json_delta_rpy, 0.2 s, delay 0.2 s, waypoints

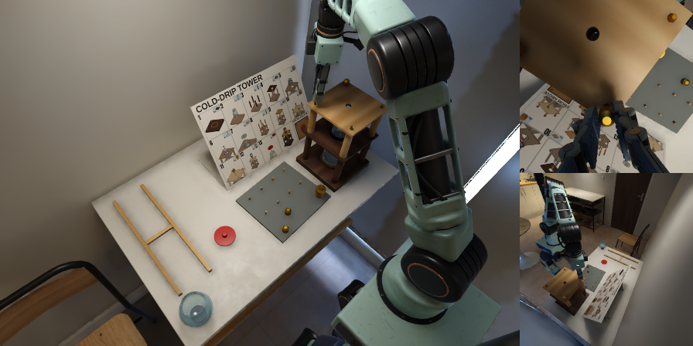R 523 -224 312, 1 -1 -100, -75 66 -1, 18. Base. Camera 79 401 914, 45 -41 -80, -67 -75 1

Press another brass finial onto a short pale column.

{"arm": {"position": {"x": 0.0, "y": 0.0, "z": -10.0}, "rotation": {"roll": 0.3, "pitch": 0.1, "yaw": 0.0}, "grip": 0.07}, "base": {"forward": -0.1, "left": 0.2, "turn_left": 0.0}}
